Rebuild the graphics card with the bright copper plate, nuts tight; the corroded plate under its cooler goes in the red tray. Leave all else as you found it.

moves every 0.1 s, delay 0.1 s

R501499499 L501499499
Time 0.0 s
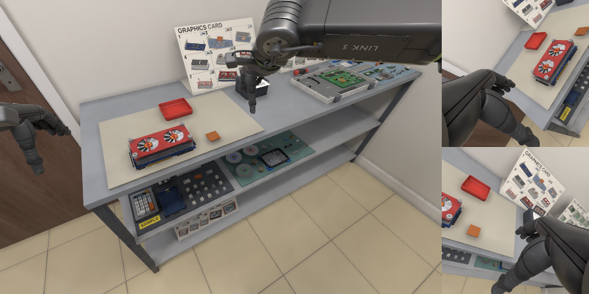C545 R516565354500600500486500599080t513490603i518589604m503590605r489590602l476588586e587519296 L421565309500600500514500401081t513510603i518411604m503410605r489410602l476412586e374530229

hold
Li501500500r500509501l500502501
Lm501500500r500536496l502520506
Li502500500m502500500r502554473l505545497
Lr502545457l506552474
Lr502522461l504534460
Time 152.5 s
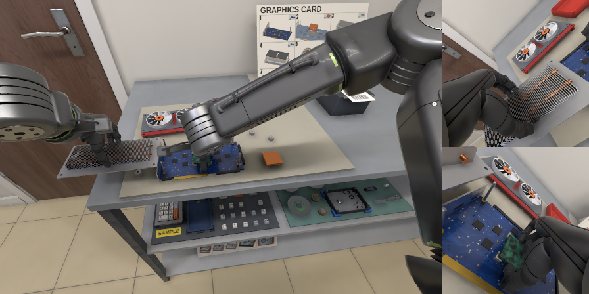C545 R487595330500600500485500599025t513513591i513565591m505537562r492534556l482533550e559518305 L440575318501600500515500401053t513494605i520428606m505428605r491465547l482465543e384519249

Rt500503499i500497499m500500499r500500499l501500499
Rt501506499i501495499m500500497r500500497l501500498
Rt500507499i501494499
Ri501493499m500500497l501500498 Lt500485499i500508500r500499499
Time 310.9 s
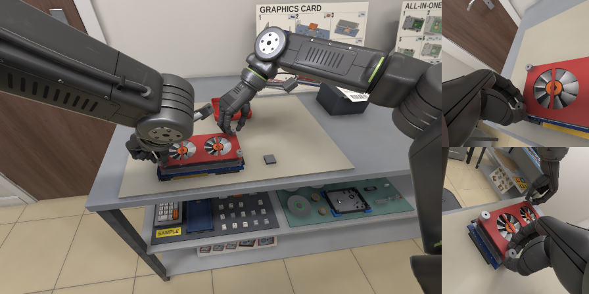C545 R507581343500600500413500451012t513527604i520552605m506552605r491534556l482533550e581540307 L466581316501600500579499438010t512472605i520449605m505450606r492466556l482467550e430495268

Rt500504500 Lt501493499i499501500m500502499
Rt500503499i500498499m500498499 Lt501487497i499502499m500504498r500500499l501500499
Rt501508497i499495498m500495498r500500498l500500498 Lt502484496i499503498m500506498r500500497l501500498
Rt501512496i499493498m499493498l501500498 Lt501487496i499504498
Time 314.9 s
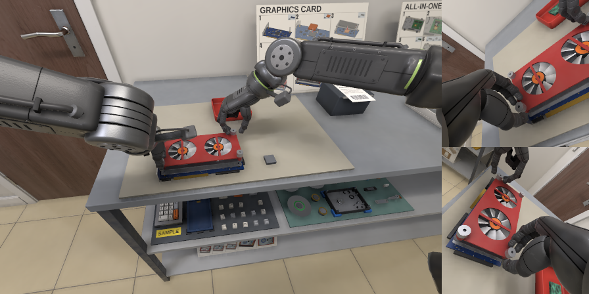C545 R508581343504600500400504499018t512524605i520555605m505555605r492534555l482533550e589536302 L466581316502600498540497408019t513476605i520445605m505445605r492466555l482467550e412502268

R498499498499464503500t500505500i500501500m501500500 L499498499502464502500t500495500i500505500m500506500
Rt500505500i500501500 Lt500495500i500505500m500506500
Rt500502500i500499500m500499500 Lt500500499i500505500m500501500
Rt501506497i500496499m500495498r500500499l500500499 L500499499500499501500t501495498i499502499m500502498
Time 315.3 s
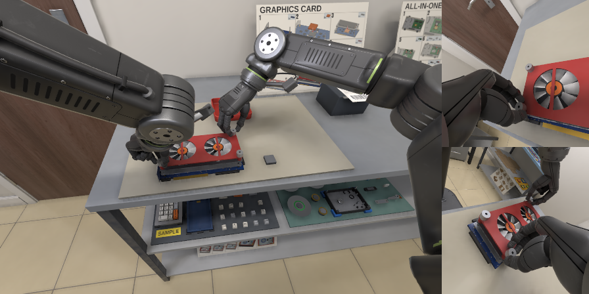C545 R508581343500600500413500450011t512529605i520554605m505553605r492534556l483533550e580540307 L466581316501600500579499439010t512473605i521450606m506450606r492466555l482467550e431495268

R499499498500501500500t501510496i499494499m499493498r500500497l500500498 L500499499500501501500t501490497i499503498m499505497r500500499l501500499
R499499498500512500500t501507497i500497499m500496498 L500499499500512500500t502486496i498504498m499506497r500500497l501500498
R500499498500527500500t501508498l500500498 L500499498500527500500t502488497
R500499498500544500500t501509497i500498499r500500498l500500498 L499499499500544500500m500505498l501500498
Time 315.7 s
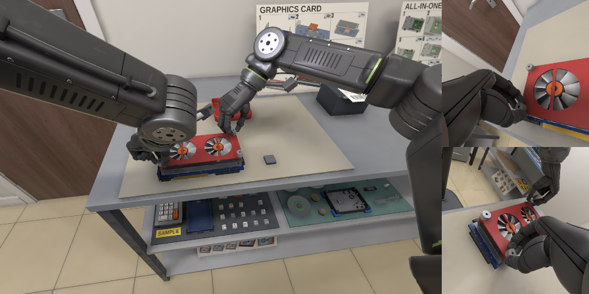C545 R507582343500600500412500452009t513529604i520551605m505551605r492534553l482533548e581540307 L466581316500600500578500438008t512472605i520451605m505451605r492466554l482467549e431495268

R499499499500557500500t501510496m500495498r500500498e531481478 L499499498500556500500t501488497i499506498m500506498r500500498l501500498e438520490
R499499499500564501500t502511496i499497499m500494498r500500498l500500498 L499499499500564499500t500487496i499507498r500500498
R499498499500567501500t502512496i499496499m499493497r500500498e517460475 L499499499500567499500t500486495i499508497m500507497r500500498l500500498e423541486
R499498498501568502500i499495499r500500498l500501498 L500499499501568499500r500500498l500500498e426550486
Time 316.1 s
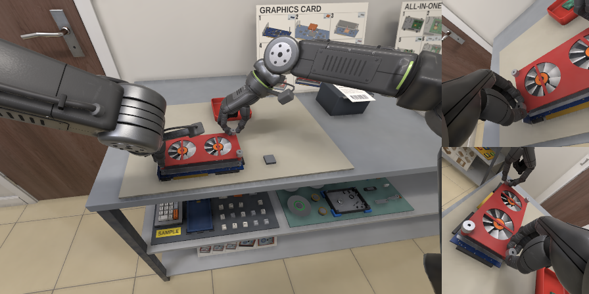C545 R508582343502600500400502506008t513530604i520551605m506551605r492533551l482533546e590535301 L466581317500600499533499406008t513471605i520450605m505451606r492467552l483467547e414499265

R499498498501568502500t501513496r500500498 L500499499501569499500t500486495r500500498e435553486
R499498498501568502500m500495499r500501498l500501498e481461492 L499499499501569499500r500500498l500500498
R500498499501568502500 L499499499502569499500
R500498500502569501500 L500499500502569498500
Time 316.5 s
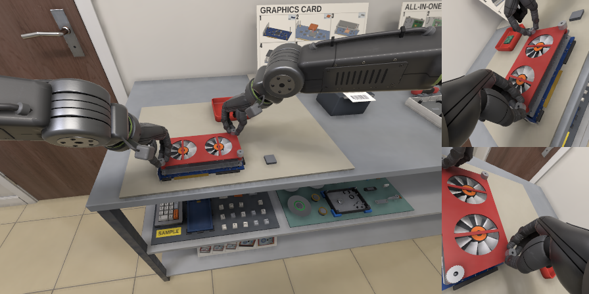C545 R508582343502600499432502573007t512530604i520550605m504550605r492534549l482534544e590520295 L466581316499600498458497409007t512470604i520451605m505450606r492467549l482467545e394514261

R500498500502570501500e448473508 L500499500501568498500
R500499501502570500500m500494497r499501499l500501499e438473508 L500499500500569498500r500499499l500499499
R500499501501570499500e426468501 L501499499500570498500
R501499500501567498500e419466493 L501499499499567497500
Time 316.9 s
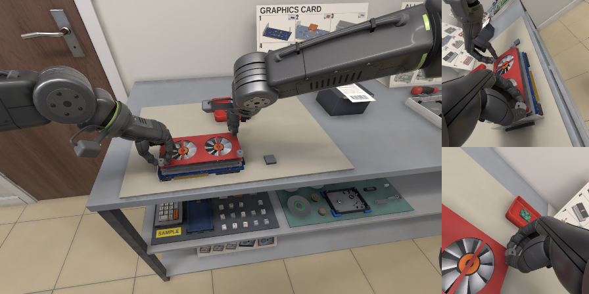C545 R507582343499600499502501600007t512530604i520551605m505550605r492535548l482535543e576512297 L465581317498600500407498463007t513470604i521450605m505451606r492467548l482467544e387529264

R501498500501562498500t502512496m500496499e426476492 L501499498499562497500t499489496r500499500l500499500e523518535
R501498500501546498500t501506498i499499499m500499499 L502499498499546498500t500495499i499503499m500504499
R501498499501527499500t500501500i500501500m500501500 L502499498499527499500t500501500i500499500m500501500r500501500l500501500
Rt500500499i500502500m500502500 Lt501501500m500499500r500501500l500501500
